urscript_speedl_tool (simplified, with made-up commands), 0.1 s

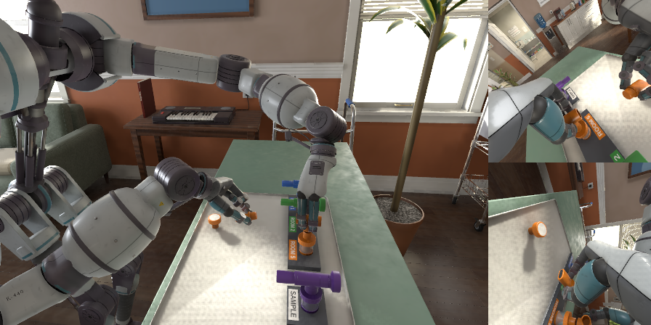R -6 480 668, 69 71 -10, 15 -1 99, 9, tips 22 38 153, 23 78 154, 9 56 78. L 153 459 613, 0 100 0, 30 0 95, 19, tips 21 -39 153, 30 -78 154, 5 -78 154. Base. Camera 592, -1 43 90, 100 3 0

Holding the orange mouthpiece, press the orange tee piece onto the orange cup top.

right: speedl(in_tool([0.000, 0.000, 0.000, 0.00, 0.00, 0.00]), a=5)
right: rq_move(255)
right: set_thumb([0.000, 0.000, 0.000])
right: set_index([0.000, 0.000, 0.000])
right: set_middle([0.000, 0.000, 0.000])
left: speedl(in_tool([-0.003, 0.004, 0.025, 0.01, 0.07, -0.15]), a=5)
left: rq_move(246)
left: set_thumb([0.000, 0.000, 0.000])
left: set_index([0.000, 0.000, 0.000])
left: set_middle([0.000, 0.000, 0.000])
set_base([0.000, 0.000, 0.00])
